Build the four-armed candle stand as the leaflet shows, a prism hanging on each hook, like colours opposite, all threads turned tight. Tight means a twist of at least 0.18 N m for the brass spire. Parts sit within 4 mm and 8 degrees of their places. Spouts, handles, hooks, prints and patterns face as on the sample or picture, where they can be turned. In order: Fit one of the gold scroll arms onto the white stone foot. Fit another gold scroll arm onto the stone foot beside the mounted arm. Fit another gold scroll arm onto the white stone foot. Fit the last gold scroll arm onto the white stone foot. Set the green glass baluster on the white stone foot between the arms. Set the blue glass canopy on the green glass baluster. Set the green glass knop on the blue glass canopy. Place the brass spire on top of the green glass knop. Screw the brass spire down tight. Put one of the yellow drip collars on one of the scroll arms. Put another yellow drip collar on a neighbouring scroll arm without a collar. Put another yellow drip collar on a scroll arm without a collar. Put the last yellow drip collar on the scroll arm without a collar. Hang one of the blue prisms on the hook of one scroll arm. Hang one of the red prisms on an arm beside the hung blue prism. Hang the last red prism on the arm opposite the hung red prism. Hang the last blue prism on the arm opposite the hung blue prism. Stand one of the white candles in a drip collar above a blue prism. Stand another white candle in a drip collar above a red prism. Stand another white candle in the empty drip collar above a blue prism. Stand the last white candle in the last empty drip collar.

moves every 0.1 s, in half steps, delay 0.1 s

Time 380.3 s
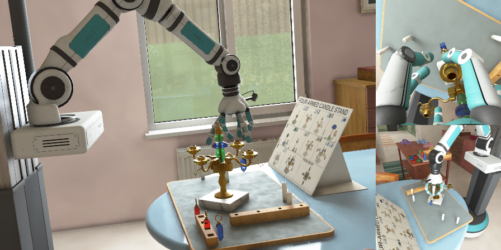C510 R535582650507599507469509405158t500474646i523492647m569595629r431595629l477493647e454456614

R420474432496460499500
R419486424495456497500
R418494422495452497500
R420506422493448497500
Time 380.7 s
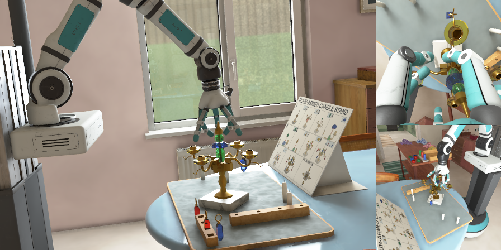C510 R518577636508599506502506400158t500474646i523492647m569595629r431595629l477493647e440446605

R423520423493444497500
R430532420493442497500
R442540414491438497500
R449542411491434497500
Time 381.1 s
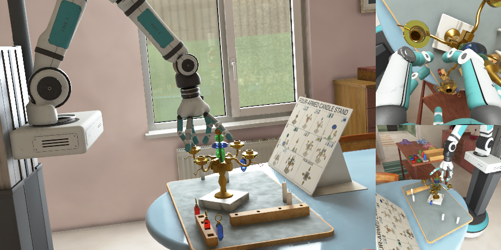C510 R504582621508600505538502408158t500474646i523492647m569595629r431595629l477493647e434442601

R453540408491432497500
R462536405491434495500
R472532403491436495500
R486532399491440497500
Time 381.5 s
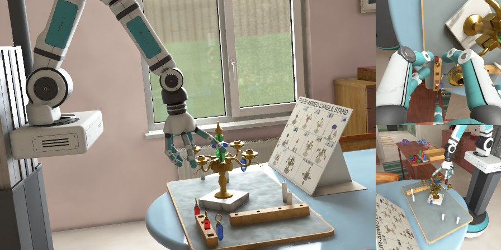C510 R494591601509600504578495437158t500474646i523492647m569595629r431595629l477493647e434442595

R501532396493444497500
R520534398494448499500
R533538402492450499500
R540542408491454497500
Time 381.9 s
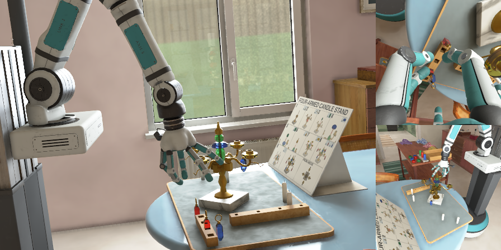C510 R493598579509600503597492476158t500474646i523492647m569595629r431595629l477493647e441445585

R543540418493458497500
R540534433494466499500
R530528449496474499500
R518516471498484498500
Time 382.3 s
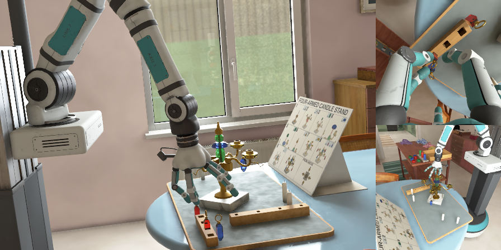C510 R502607561509600502599491507158t500474646i523492647m569595629r431595629l477493647e452454575

hold
hold
hold
hold
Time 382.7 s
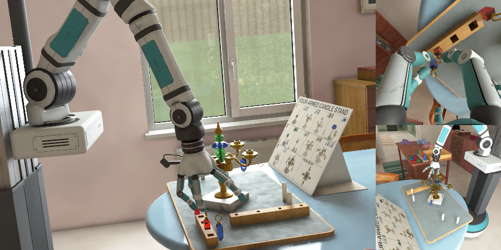C510 R505609557510600502599490514158t500474646i523492647m569595629r431595629l477493647e454456572

hold
R498500500
R498500502
hold
hold
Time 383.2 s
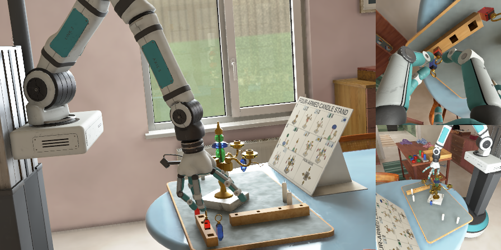C510 R505609558510600502599490514158t500474646i523492647m569595629r431595629l477493647e454456573

hold
R500518500
R502538500500498500500
R504548499
R504546499
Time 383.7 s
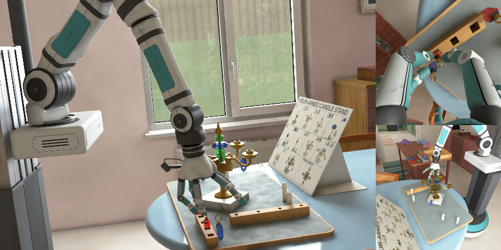C510 R505615558510600502598490515158t500474646i523492647m569595629r431595629l477493647e460461571

R502536500
R502526500
hold
R496504501
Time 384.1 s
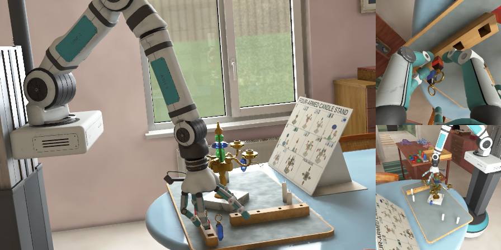C510 R506622558510600502598490515158t500474646i523492647m569595629r431595629l477493647e463466570

hold
R498498500
Ri493502500l508502500
hold
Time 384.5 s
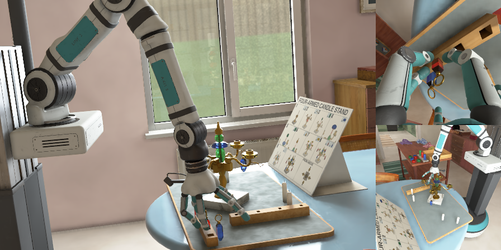C510 R506623558510600502598490515158t500474646i522493647m569595629r431595629l478493647e464466570

Ri493503500l508502500
Ri493503500l507503500
Ri492503499l508503499
Ri490503497l509503498
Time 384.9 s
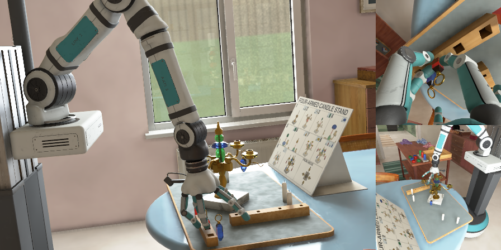C510 R506623558510600502598490515158t500474646i514496648m569595629r431595629l486496648e464466570

Ri489503496l510503497
Ri487502494l512502495
hold
Ri488501494
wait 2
R500482498
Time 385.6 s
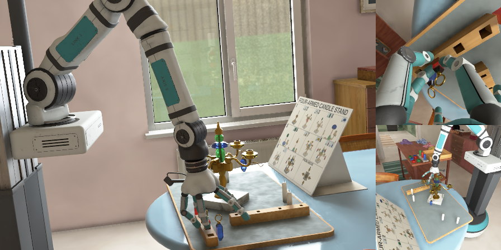C510 R506623558510600502598490515158t500473646i513497649m569595629r431595629l487497649e464466570

R500462500500498500500
R500452502500494500500
R505454505498488500500
R517464516498472502500
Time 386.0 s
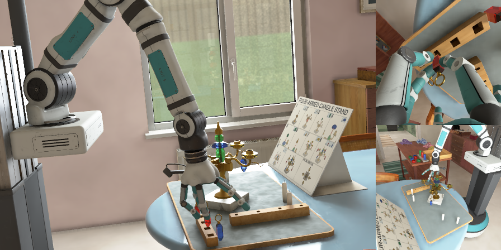C510 R507614558509600501598490520158t500473646i513497649m569595629r431595629l487497649e458460572

R533474527498454502500
R548484533496442503500
R555490538496436503500
R561494541498436502500
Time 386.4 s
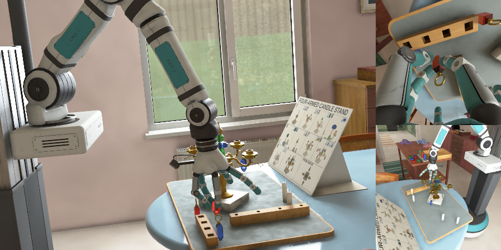C510 R516610565506600502582494557158t500473646i513497649m569595629r431595629l487497649e461461577

R567492540498436502500
R571490539498434502500
R573486539500434502500
R571484539500436502500
